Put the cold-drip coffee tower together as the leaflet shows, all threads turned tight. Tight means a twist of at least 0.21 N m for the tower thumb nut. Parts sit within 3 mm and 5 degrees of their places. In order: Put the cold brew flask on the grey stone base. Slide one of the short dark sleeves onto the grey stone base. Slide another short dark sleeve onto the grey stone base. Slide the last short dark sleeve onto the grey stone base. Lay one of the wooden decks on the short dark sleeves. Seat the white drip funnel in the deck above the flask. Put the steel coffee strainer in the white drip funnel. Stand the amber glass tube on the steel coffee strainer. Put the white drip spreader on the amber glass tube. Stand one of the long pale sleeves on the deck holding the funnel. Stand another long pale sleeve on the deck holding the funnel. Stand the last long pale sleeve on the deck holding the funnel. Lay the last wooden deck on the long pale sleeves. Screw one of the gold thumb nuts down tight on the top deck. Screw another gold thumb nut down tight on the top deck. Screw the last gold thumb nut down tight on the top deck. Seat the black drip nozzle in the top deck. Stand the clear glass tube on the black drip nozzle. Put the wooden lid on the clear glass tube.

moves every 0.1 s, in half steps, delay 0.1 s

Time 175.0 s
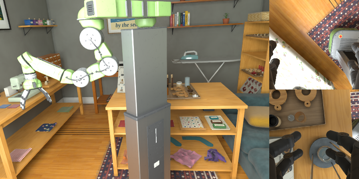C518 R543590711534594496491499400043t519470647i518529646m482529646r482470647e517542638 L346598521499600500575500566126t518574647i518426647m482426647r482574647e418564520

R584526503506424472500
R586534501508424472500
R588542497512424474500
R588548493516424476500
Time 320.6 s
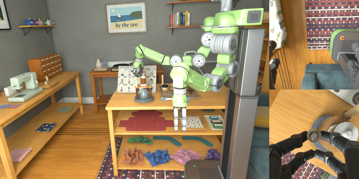C518 R496604689484593534591500541016t518485646i518517646m482507643r482494643e573570646 L545614473499600500515500599126t518574647i518426647m482426647r482574647e598581518

Rt500498500i500501500m500502500r500498500
R496502499t500498500i500502500m500502500r500498500
R498494496t500494500i500506500m500508501r500492501
R499484492t500492500i500509500m500513502r500487502
R501472487t500494500i500506500m500513503r500487503
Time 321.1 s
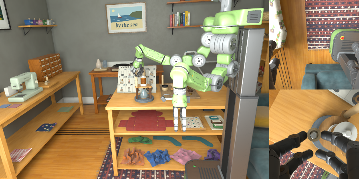C518 R496603688484593534591500541025t518480646i518521646m482512644r482489644e574569646 L544614473499600500515500599126t518574647i518426647m482426647r482574647e598581518

R505460486m500510502r500490502
R519440493t500499500r500494501
R539428508m500503501r500496501
R559442536m500502501
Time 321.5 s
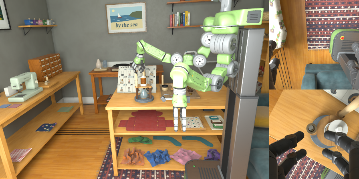C518 R499593687484592535591500542034t518475647i518525646m482523646r482477646e575566645 L544614473499600500515500599126t518574647i518426647m482426647r482574647e598581518

R572468561
R578496575m500501500
R579514580501502499500
R576526580503506500500
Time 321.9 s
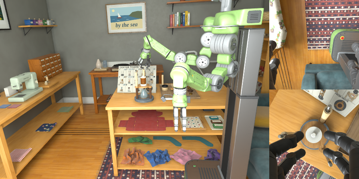C518 R515587699484592534591501542034t518475647i518525646m482525647r482475647e583565649 L545614473499600500515500599126t518574647i518426647m482426647r482574647e598581518

R573530581504506501500
R571534579507508501500
R571538579507508501500
R570542578507508501500
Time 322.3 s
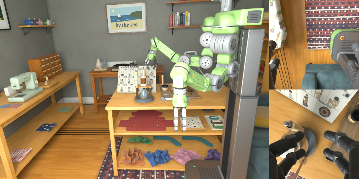C518 R530592715484591538593501537034t518475647i518525646m482525647r482475647e593572653 L545614473499600500515500599126t518574647i518426647m482426647r482574647e598581518

R570544578507508501500
R569542579509508502500
R567542581509508502500
R563542583509508502500
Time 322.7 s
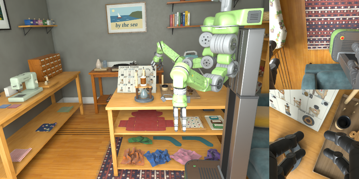C518 R545601732484589543595501533034t518475647i518525646m482525647r482475647e601578656 L545614473499600500515500599126t518574647i518426647m482426647r482574647e597581518

R560544583510510501500
R558542586510508501500e531512519
R556544587509508502500e527508524
R552542589509508502500
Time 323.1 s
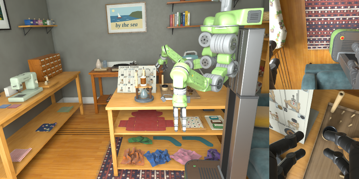C518 R558609750486586548596500527034t518475647i518525646m482525647r482475647e607583660 L545614473499600500515500599126t518574647i518426647m482426647r482574647e597581518

R547546592507508501500
R537546594507508501500
R530552593509506502500
R521558585509506502500
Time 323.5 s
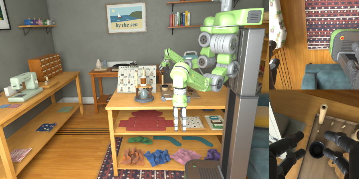C518 R568618770488584553598500522034t518475647i518525646m482525647r482475647e608584669 L545614473499600500515500599126t518574647i518426647m482426647r482574647e597581518

R510560576507504501500
R501554559
R495546541
R494528519
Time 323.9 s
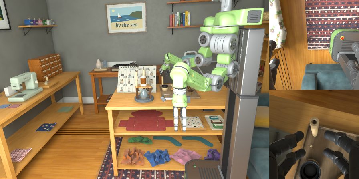C518 R571630784489583555598500519034t518475647i518525646m482525647r482475647e607583678 L545614473499600500515500599126t518574647i518426647m482426647r482574647e597581518

hold
R496500499
hold
R496504502
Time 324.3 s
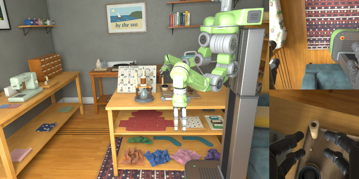C518 R570632786488582556598501519034t518475647i518525646m482525647r482475647e607583680 L545614473499600500515500599126t518574647i518426647m482426647r482574647e597581518

R495522512501502499500
R493536523
R492542527
R492536525
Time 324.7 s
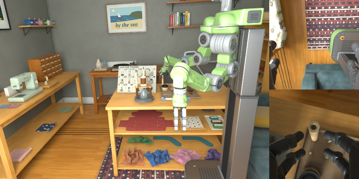C518 R570636789489582556598500519034t518475647i518525646m482525647r482475647e606582682 L545614473499600500515500599126t518574647i518426647m482426647r482574647e597581518

R494524513
hold
hold
hold
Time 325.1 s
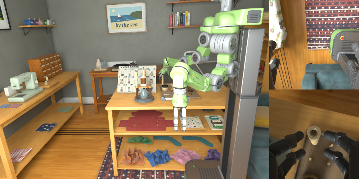C518 R569640792489582556598500519034t518475647i518525646m482525647r482475647e605580686 L545614473499600500515500599126t518574647i518426647m482426647r482574647e597581518

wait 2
Rt500505500i500495500m500494500r500506500
Rt500511500i500489500m500489500r500511500
Rt500512500i500488500m500488500r500512500
Rt500505500i500495500m500495500r500502500
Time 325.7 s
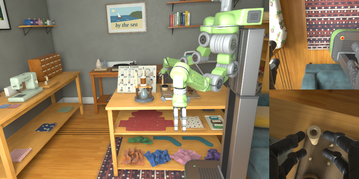C518 R569640792489582556598500519026t518480647i518521647m482521647r482479647e605580686 L545614473499600500515500599126t518574647i518426647m482426647r482574647e597581518

Rt500504498i500493497m500493497r500507497
Rt500509496i500485494m500487494r500514494
Rt500515493i500479490m500481490r500521490
R497502500m500485493r500515493
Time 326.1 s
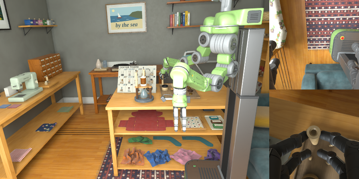C518 R569640792489582556598500519016t518485646i518516646m482510644r482489644e605580686 L545614473499600500515500599126t518574647i518426647m482426647r482574647e597581518

R497494500t500516494i500480492m500488495r500512495
R497478500t500515494i500480492
R499458499501500499500
R497442497i500479491
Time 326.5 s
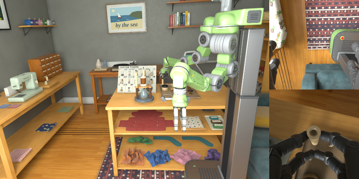C518 R569638792489582556598500519014t518486646i518516646m482506643r482494643e605580686 L545614473499600500515500599126t518574647i518426647m482426647r482574647e597581518

R498428485
R502414462
R500412436500498500500
R495414421500496500500
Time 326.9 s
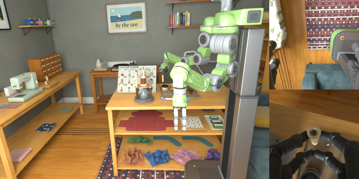C518 R570624789490581557598500519014t518486646i518516646m482506643r482495643e606579682 L544614473499600500515501599126t518574647i518426647m482426647r482574647e597581518

R485420414499494499500
R472422417499494499500
R460426419499492499500
R451430419499492499500
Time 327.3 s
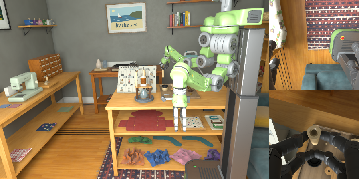C518 R568606772487581557597500522014t518486646i518516646m482506643r482495643e608580671 L545614473499600500515500599126t518574647i518426647m482426647r482574647e597581518

R445434417497492497500
R442436414499492499500
R442440411497492500500
R445444408497490500500
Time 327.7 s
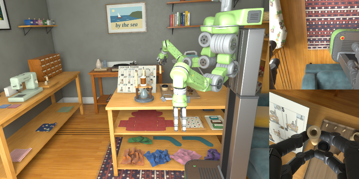C518 R558592756484581556596499528014t518486646i518516646m482506643r482495643e605577664 L545614473499600500515501599126t518574647i518426647m482426647r482574647e597581518

R445446406499490499500
R445450403499490499500
R446454401499492499500
R449456401499492499500
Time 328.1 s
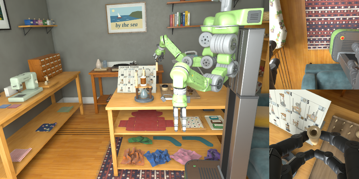C518 R547580737480581555594500534014t518486646i518516646m482506643r482495643e602574657 L545614473499600500515501599126t518574647i518426647m482426647r482574647e597581518

R451456398499492499500
R453458397499494499500
R453462394499494499500
R453464394
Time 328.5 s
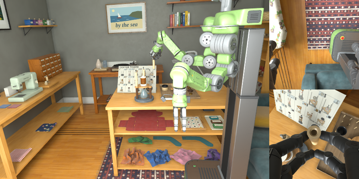C518 R538571716478581554592499539014t518486646i518516646m482506643r482495643e600569650 L545614473499600500515501599126t518574647i518426647m482426647r482574647e597581518

R456470396
R460474400
R467482414
R473494434
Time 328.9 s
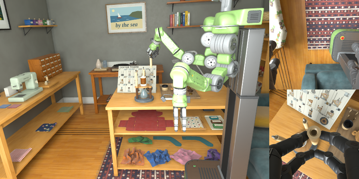C518 R530564695477581554591499541014t518486646i518516646m482506643r482495643e596565642 L545614473499600500515501599126t518574647i518426647m482426647r482574647e598581518

R482502457
R489504479
hold
hold
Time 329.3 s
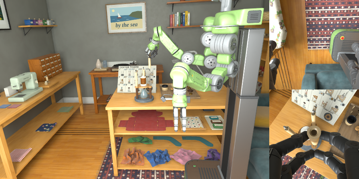C518 R527562686477581553591499541014t518486646i518516646m482506643r482495643e594564639 L544614473499600500515500599126t518574647i518426647m482426647r482574647e598581518

hold
R496508496e510508501
R493514493499500501500
R493522496
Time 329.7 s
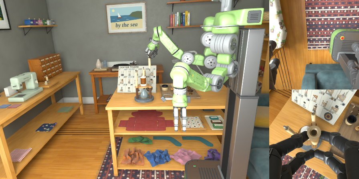C518 R527563686477582553591499541014t518486646i518516646m482506643r482495643e594565639 L545614473499600500515500599126t518574647i518426647m482426647r482574647e598581518

R494528498
R496542499
R496558499
R497578500
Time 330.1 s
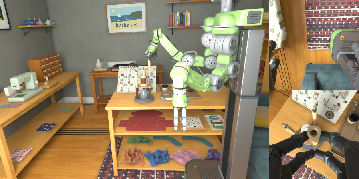C518 R526568685476582552591500541014t518486646i518516646m482506643r482495643e594569639 L544614473499600500515500599126t518574647i518426647m482426647r482574647e598581518

R497594500
R497600500
R497600497
R497594497
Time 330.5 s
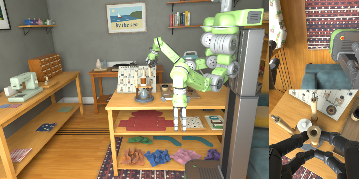C518 R526585685476582553591500541014t518486646i518516646m482506643r482495643e599581638 L545614473499600500515500599126t518574647i518426647m482426647r482574647e598581518

R497582497
R497564500
R496548499
R496526499
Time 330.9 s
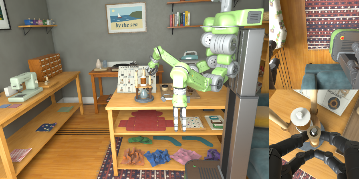C518 R527602685477582552591500541014t518486646i518516646m482506643r482495643e603590637 L545614473499600500515500599126t518574647i518426647m482426647r482574647e598581518

hold
hold
Rt500511495i500484494m500491496r500509496
R499504499501498499500t500504499i500494499m500497499r500503499
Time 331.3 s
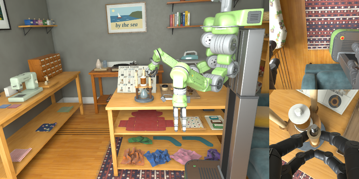C518 R526605685476582553591500541014t518486646i518516646m482506643r482495643e604592636 L545614473499600500515500599126t518574647i518426647m482426647r482574647e597581518

Rt500499500i500501500m500501500r500499500
R497504497501500499500t500499500i500501500m500501500r500499500
R496504499t500498500i500502500m500502500r500498500
R496502499t500498500i500502500m500502500r500498500
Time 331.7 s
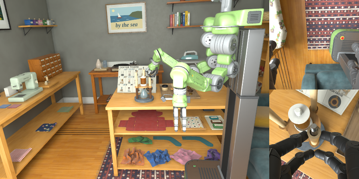C518 R527605685477581553591500541018t519484647i518518647m482507644r482493644e605592636 L545614473499600500515500599126t518574647i518426647m482426647r482574647e598581518

R498494493t500494500i500506500m500508501r500492501
R501486487t500489500i500511500m500516502r500484502
R504476480t500485500i500515500m500521502r500478502
R510464480t500483500i500518500m500523502r500476502
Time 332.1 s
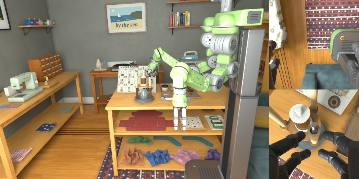C518 R527603684477581553591499541034t519475647i518525647m482518645r482483645e605591636 L544614473499600500515500599126t518574647i518426647m482426647r482574647e597581518

R528444495497500497500t500482500i500519500m500523501r500477501
R549430517494500498500t500482500i500519500m500522501r500479501
R566438543490500496500t500482500i500519500m500521500r500480500
R574460561487500494500t500482500i500519500m500520500r500481500
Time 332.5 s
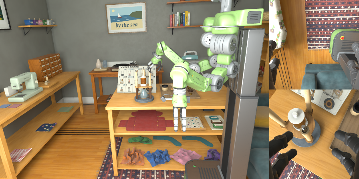C518 R535591684477583551591500542078t519453647i518547647m482545647r482455647e606586636 L544614473499600500515500599126t518574647i518426647m482426647r482574647e597581518

R577492573487500491500t500481500i500519500m500519500r500481500
R576522578487500491500t500482499i500518499m500519499r500481499
R571546576485500492500t500490500r500486499
R568558571485500492500t500494499
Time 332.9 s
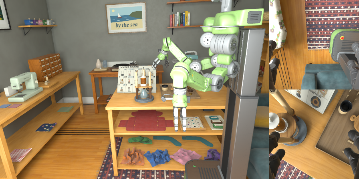C518 R552590700481589542591500542125t519430647i518570647m482568647r482432647e612582640 L545614473499600500515500599126t518574647i518426647m482426647r482574647e597581518

R566564567484500491500t500498500i500501500m500503500
R566566567484500491500t500499500
R566568567484500491500
R565570566484500491500
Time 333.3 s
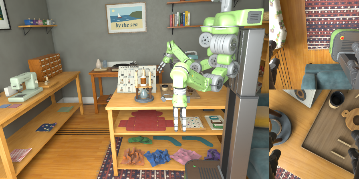C518 R566603713485594531590500543126t519426647i518573646m482574646r482427646e616585644 L545614473499600500515500599126t518574647i518426647m482426647r482574647e597581518

R565570566484500491500
R565570566484500491500
R566570564484500491500
R566570564487500491500
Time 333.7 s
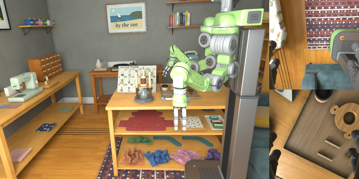C518 R580617727491598518590500543126t519427647i518573646m482573646r482427646e617586651 L545614473499600500515500599126t518574647i518426647m482426647r482574647e597581518

R566570564487498491500
R565572563488498492500
R562574560488500492500
R562578557488500492500
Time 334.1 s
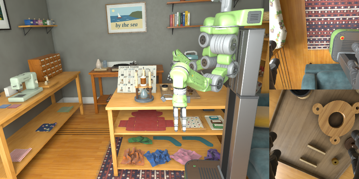C518 R594632740496600507590500544126t519427647i518573646m482573646r482427646e618587662 L545614473499600500515500599126t518574647i518426647m482426647r482574647e597581518

R554578551490500494500
R545576543494500495500
R530566529
R516554515501500499500
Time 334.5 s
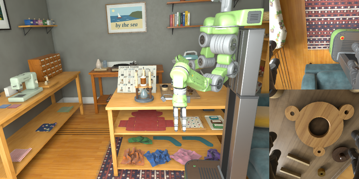C518 R606648750500600499590500544126t519427647i518573646m482573646r482427646e620587673 L545614473499600500515500599126t518574647i518426647m482426647r482574647e597581518

R504532504
hold
hold
hold
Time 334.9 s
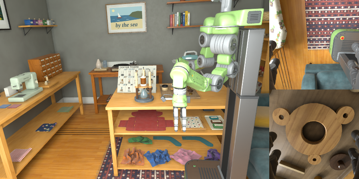C518 R607653751500600500590500544126t519427647i518573646m482573646r482427646e620588675 L545614473499600500515500599126t518574647i518426647m482426647r482574647e597581518

R496520499
R496540499501500501500
R499546499
R499538499
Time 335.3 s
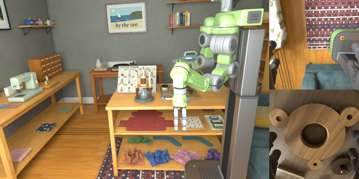C518 R607658751500600500590500544126t519427647i518573646m482573646r482427646e620590675 L545614473499600500515500599126t518574647i518426647m482426647r482574647e597581518

R499522499
hold
hold
hold
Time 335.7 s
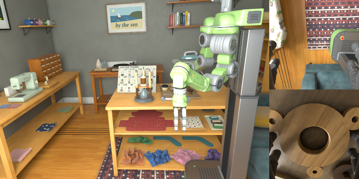C518 R607662751500600501590500544126t519427647i518573646m482573646r482427646e620591675 L545614473499600500515500599126t518574647i518426647m482426647r482574647e597581518

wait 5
Rt500506500i500494500m500494500r500506500
Rt500511500i500488500m500488500r500512500
Rt500511500i500488500m500488500r500512500
Rt500509500i500490500m500490500r500510500
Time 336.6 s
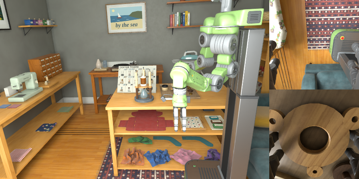C518 R607662751500600501590500544115t519434647i518565647m482565647r482435647e620591675 L545614473499600500515500599126t518574647i518426647m482426647r482574647e597581518

Rt500502502i500491503m500494502r500506502
R499500499t500515504i500472504m500478503r500523503
Rt500528504i500455501m500460500r500540500
Rt500533502i500451498m500458498r500544497
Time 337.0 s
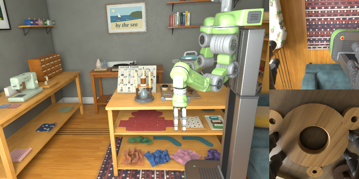C518 R607662751500600501590500544113t519434648i518563647m482558648r482442648e620591675 L545614473499600500515500599126t518574647i518426647m482426647r482574647e597581518

R497496497i500452498r500543497
R499482499
R487458494501498499500
R471438482501496499500
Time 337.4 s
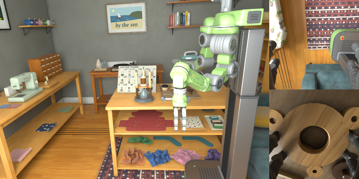C518 R607659751500600501590500544112t519435648i518563647m482557648r482443648e621591675 L544614473499600500515500599126t518574647i518426647m482426647r482574647e597581518

R451426470499492499500
R435424461499490499500
R425426458499488499500
R422430458499488499500
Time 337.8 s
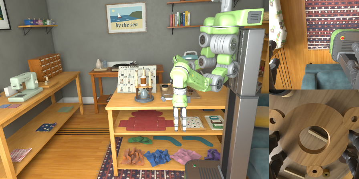C518 R597644745500600501587499549112t519435648i518563647m482557648r482443648e618588671 L545614473499600500515501599126t518574647i518426647m482426647r482574647e597581518

R421430459497488500500
R421430459497488500500
R421430459497486500500
R421428459500486500500e477450493 Le513498509
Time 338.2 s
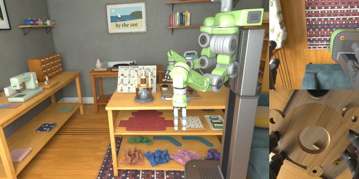C518 R582629737500600501583499556112t519435648i518563647m482557648r482443648e613583668 L545614473499600500515501599126t518574647i518426647m482426647r482574647e597581518

R421428459500486500500
R421428459499486499500
R421432459497486500500
R421430459499486501500
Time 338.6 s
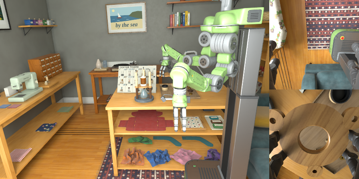C518 R566614729500600501576499565112t519435648i518563647m482557648r482443648e606574666 L545614473499600500515500599126t518574647i518426647m482426647r482574647e597581518

R421430459500486500500
R421430459500486500500t499532502i501451498m501459498r501541497
R420432461500486500500
R417436458497486500500
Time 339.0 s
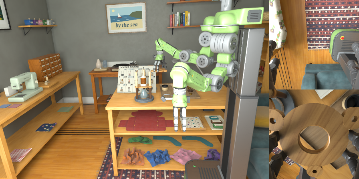C518 R551600721500600501570499572112t519435648i518563647m482557648r482443648e598563665 L545614473499600500515500599126t518574647i518426647m482426647r482574647e597581518

R415438457497486500500
R414444456500488500500
R411452453501488501500
R408462450500490500500
